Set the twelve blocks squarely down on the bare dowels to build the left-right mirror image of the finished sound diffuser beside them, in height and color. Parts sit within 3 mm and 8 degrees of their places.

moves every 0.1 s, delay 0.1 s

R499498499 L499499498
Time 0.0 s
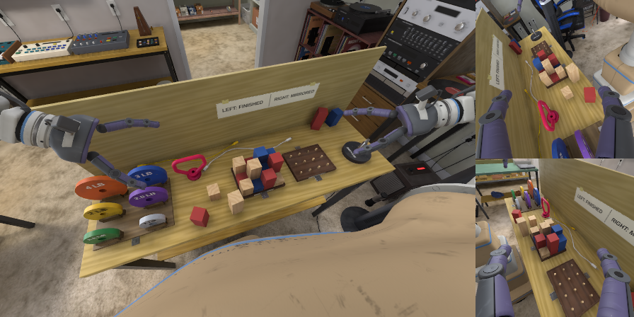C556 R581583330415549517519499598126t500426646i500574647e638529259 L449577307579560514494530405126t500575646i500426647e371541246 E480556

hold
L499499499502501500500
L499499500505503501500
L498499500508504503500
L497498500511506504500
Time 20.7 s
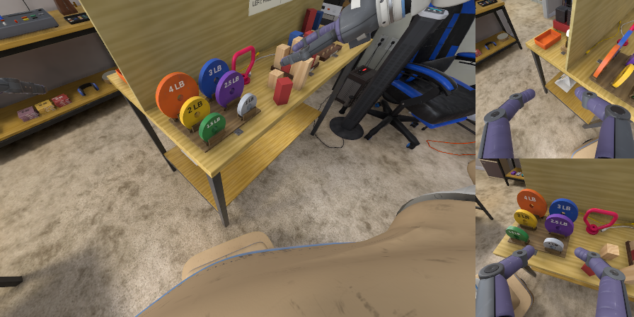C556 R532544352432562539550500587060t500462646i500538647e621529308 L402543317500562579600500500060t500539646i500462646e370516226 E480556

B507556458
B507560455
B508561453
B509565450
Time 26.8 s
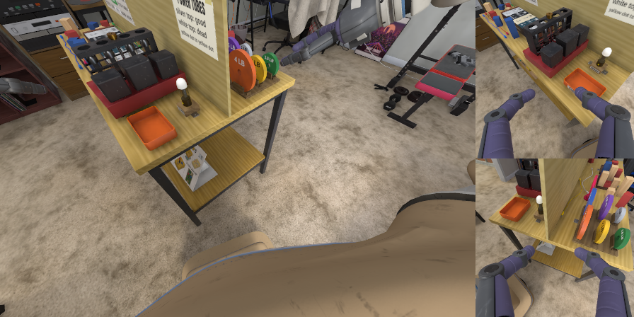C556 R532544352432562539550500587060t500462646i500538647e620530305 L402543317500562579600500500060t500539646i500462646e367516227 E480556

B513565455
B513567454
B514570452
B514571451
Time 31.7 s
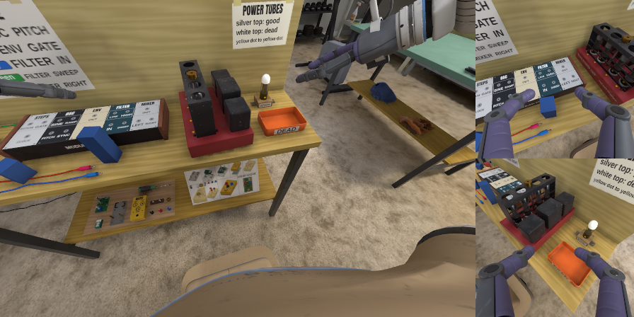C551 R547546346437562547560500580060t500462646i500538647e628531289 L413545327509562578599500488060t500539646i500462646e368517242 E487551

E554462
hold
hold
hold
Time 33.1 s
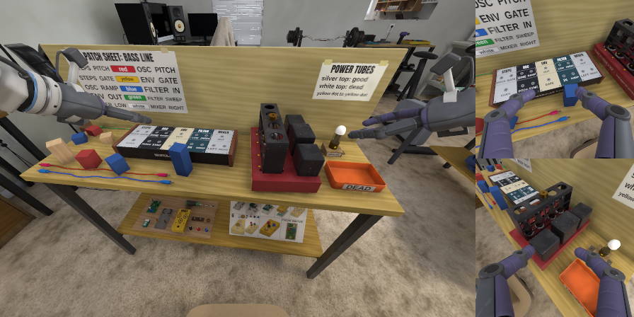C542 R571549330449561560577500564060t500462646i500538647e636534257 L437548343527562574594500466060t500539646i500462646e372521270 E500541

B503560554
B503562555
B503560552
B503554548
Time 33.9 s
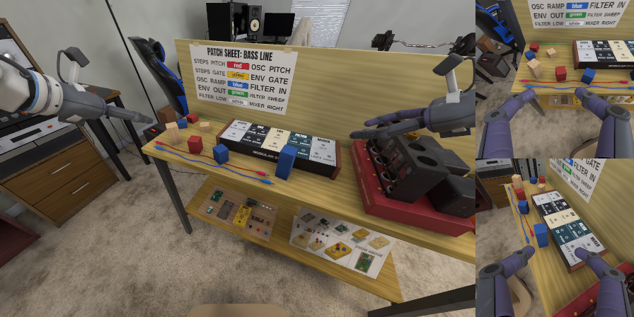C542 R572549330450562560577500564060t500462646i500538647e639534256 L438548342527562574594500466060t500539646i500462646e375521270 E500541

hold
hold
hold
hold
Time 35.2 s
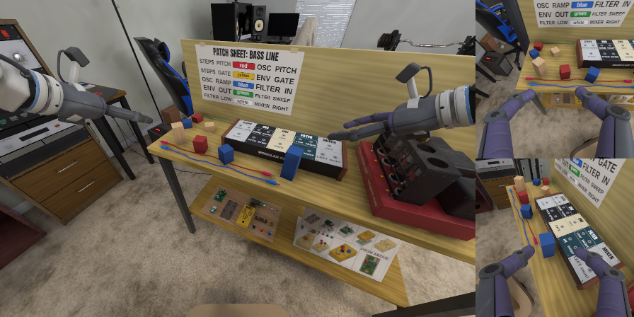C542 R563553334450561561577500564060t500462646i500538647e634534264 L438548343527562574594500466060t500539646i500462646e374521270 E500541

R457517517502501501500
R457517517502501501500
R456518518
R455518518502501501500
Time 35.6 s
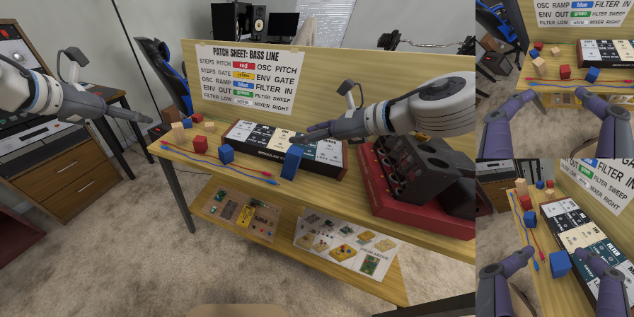C542 R542562343449560562578500563060t500462646i500538647e623536279 L438548342527562574594500466060t500539646i500462646e374520270 E500541

R456518518
R457517518502501501500
R457517518
R457518518502501502500
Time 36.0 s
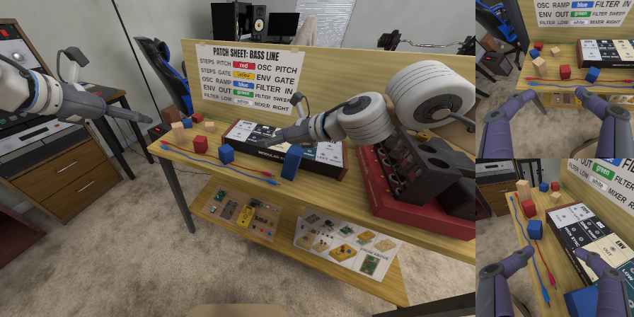C542 R522570352449558564578500562060t500462646i500538647e608541292 L438548342527562574594500466060t500539646i500462646e374520270 E500541

R457518518
R459518517
R461518516502501501500e464509509
R466518514e469501507
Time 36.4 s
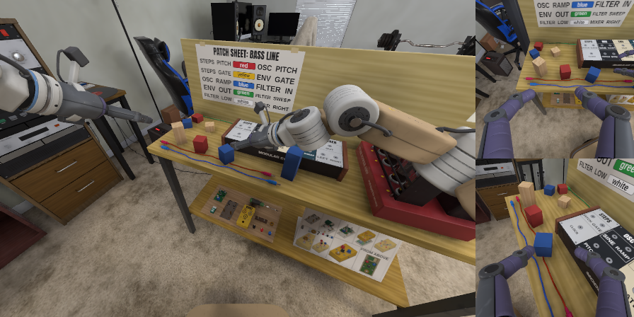C542 R506577359449557565579500562060t500462646i500538647e591546299 L438548342527562574594500466060t500539646i500462646e374520270 E500541

R476515510e479496505
R487512506501500501500e486498502
R495505502e494498501
R500501500
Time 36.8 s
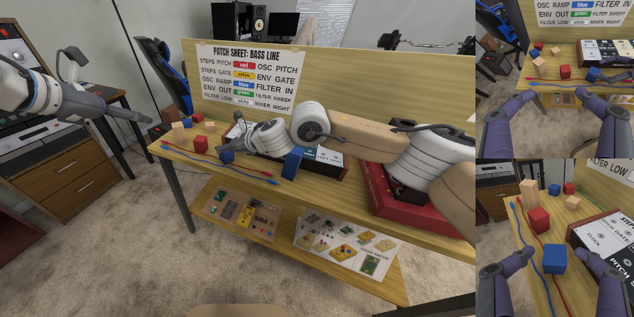C542 R492586365449555566579500561060t500462646i500538647e581546301 L438548342527562574594500466060t500539646i500462646e374520270 E500541

hold
hold
hold
hold
R502499499
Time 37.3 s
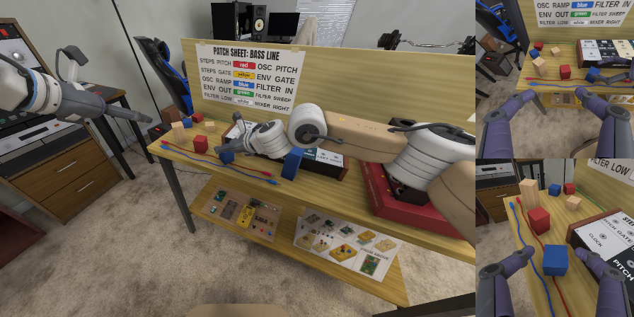C542 R491586365449555566579500561060t500462646i500538647e581545301 L438548342527562574594500466060t500539646i500462646e374520270 E500541

hold
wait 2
R500507500500501500500e497501500
R499515501e495501500
R499517501e495499501
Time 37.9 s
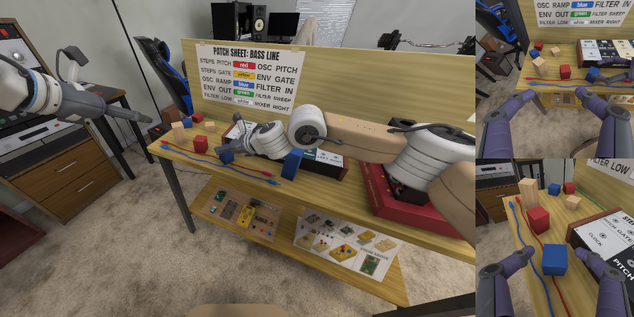C542 R492588366449555566579500561060t500462646i500538647e581546301 L438548342527562574594500466060t500539646i500462646e374520270 E500541

R500516500e495498501
R501508499
hold
hold
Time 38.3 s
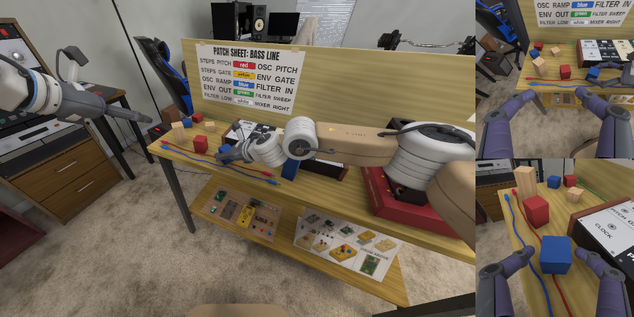C542 R491594366449555567580500560060t500462646i500538647e579545301 L438548342527562574594500466060t500539646i500462646e374520270 E500541

hold
Rt500506500i500494500
Rt500512500i500488500
Rt500512500i500488500
Rt500501500i500498500
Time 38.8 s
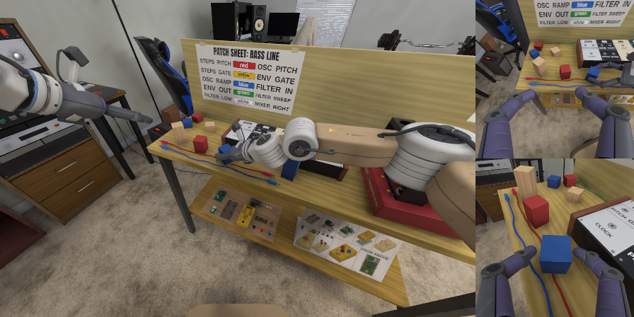C542 R491595366450555566580500560050t500467646i500534647e579545301 L438548342527562574594500466060t500539646i500462646e374520270 E500541

Rt500504499i500493498
Rt500507498i500488497
Rt500510498i500486497
hold
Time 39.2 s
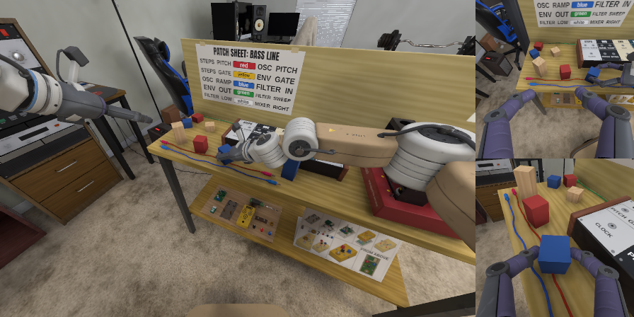C542 R491595366450555566580500560040t500472646i500528646e579545301 L438548342527562574594500466060t500539646i500462646e374520270 E500541

Rt500509498
Ri500487497
hold
R501497499 L502499500
R501490499e498491500 L505504504e504499504
R502480498e498481500 L509510511501499500500e506498507
R505468497500501500500e501476499 L514516518502498500500e511497512
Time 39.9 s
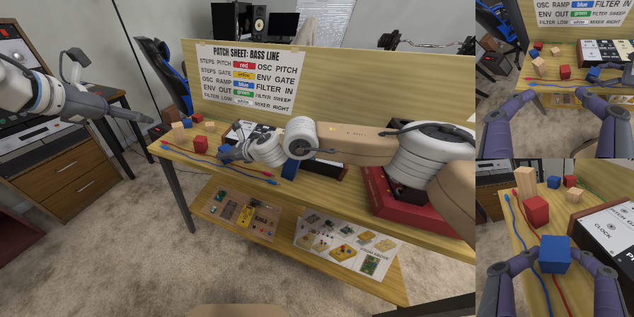C542 R491593366450555566580500560037t500473646i500527646e579543301 L439549343527562574594500466060t500539646i500462646e375520271 E500541

R510459497500502500500e506474498 L519522525502497499500e515502519
R520456494500503500500 L523526530502497499500
R529459491500504500500 L524529532503497500500
R538469488500504500500 L524530532503497500500
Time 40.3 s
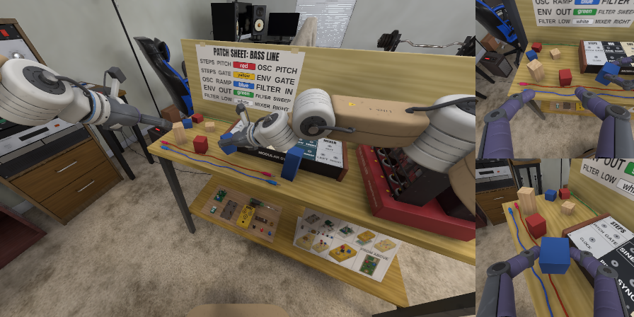C542 R496578365451555568581500558037t500473646i500527646e583532300 L446559354525560576595500469060t500539646i500462646e381521278 E500541

R544478486500505500500 L524529531503497499500
R547484485500506500500 L524529531503497499500
R549486485500507500500 L523530531503497499500
R549489485499506500500 L521528528503497499500
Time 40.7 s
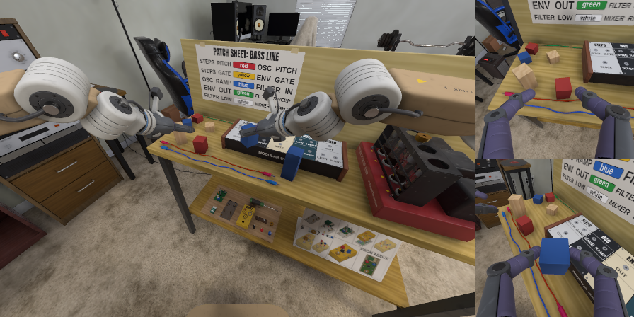C542 R511568360455554571585500553037t500473646i500527646e598526295 L454571367522558579596500473060t500539646i500462646e392529289 E500541

R550489484499506499500 L518526525503497499500
R549489484500507499500 L513521517
R549488484500507500500 L508516509
R549488485500506500500 L503508503
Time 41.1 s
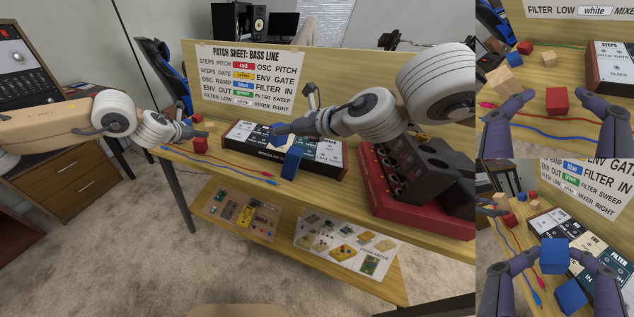C542 R532563354462554575589500545037t500473646i500527646e613523285 L462583379519555581597500477060t500539646i500462646e401537296 E500541

R547490486499506500500
R545491486499506500500
R539494487500505499500
R528499491500504499500
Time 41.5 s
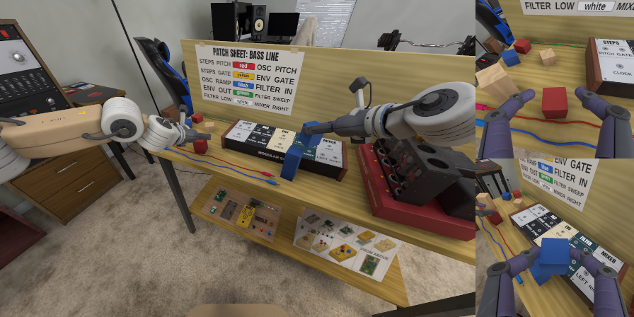C542 R556559347470554578594500535037t500473646i500527646e626524272 L464587381519555581597500477060t500539646i500462646e402538296 E500541

R518502494499503500500
R508502496
hold
hold
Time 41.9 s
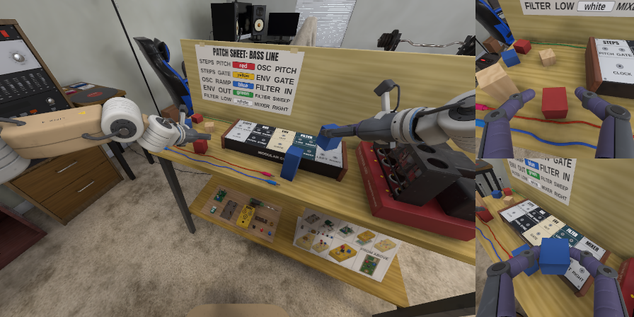C542 R565560345474555579595500531037t500473646i500527646e631527266 L464587381519555581597500477060t500539646i500462646e402538296 E500541

hold
hold
hold
R498498499 L498498499
hold
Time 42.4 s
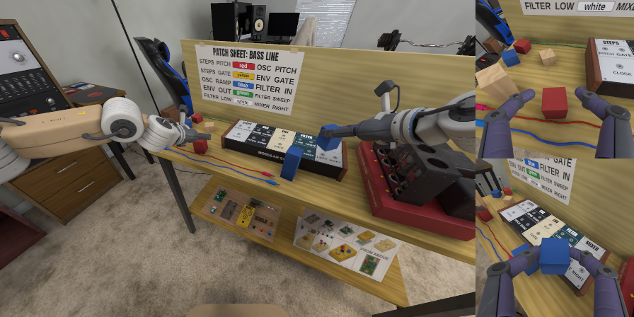C542 R565560345474555579595500531037t500473646i500527646e631526266 L464587381519555581597500477060t500539646i500462646e402538296 E500541

R498498499 L499498499
hold
hold
L501507499501499500500
L502516500501498500500
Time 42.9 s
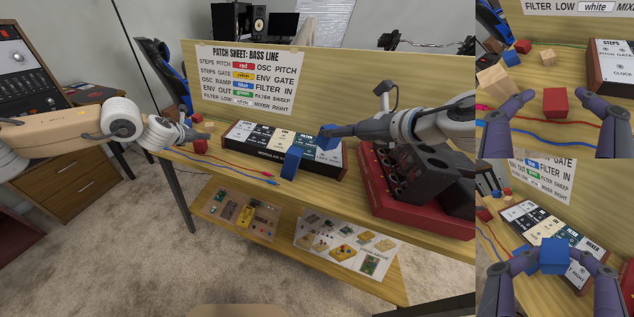C542 R565560345474555579595500531037t500473646i500527646e631526266 L464587381519555581597500477060t500539646i500462646e402538296 E500541

R499498499 L501519500
L499517499
L499509498
hold
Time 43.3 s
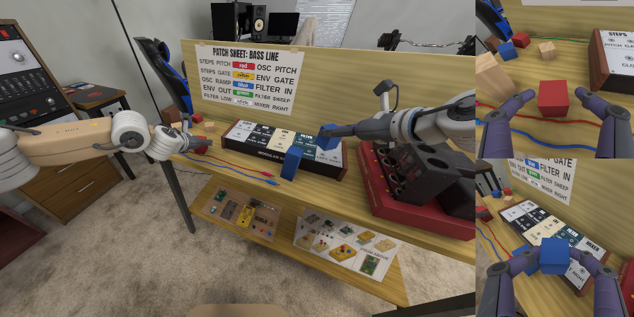C542 R565560345474555579595500531037t500473646i500527646e631526266 L464594382517554582598500479060t500539646i500462646e403543297 E500541

hold
hold
Lt500488500i500512500
hold
Lt500488500i500512500
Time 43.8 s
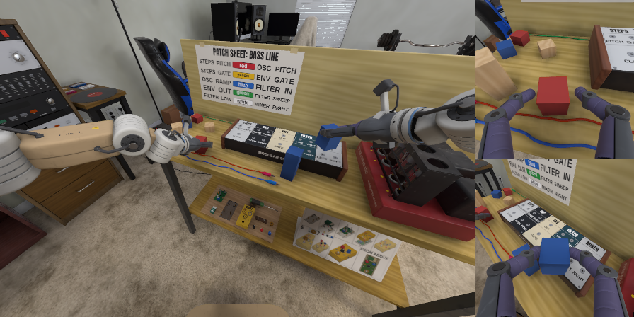C542 R565559345474555579595500531037t500473646i500527646e631526267 L464595381517554582598500479056t500536646i500464646e403543297 E500541

Lt500497499i500504499
Lt500495498i500508498
Lt500492497i500513496
hold
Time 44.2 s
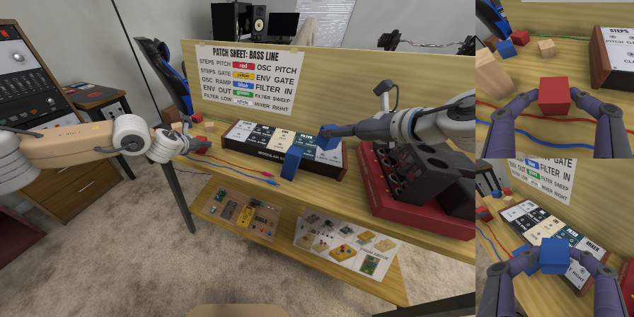C542 R565560345474555579595500531037t500473646i500527646e631526267 L464595381517554582598500479039t500528646i500472646e403543297 E500541

Lt500492498i500513497
hold
hold
R502492499501502500500 L496491497500499500500
R505485500501503500500 L492483494
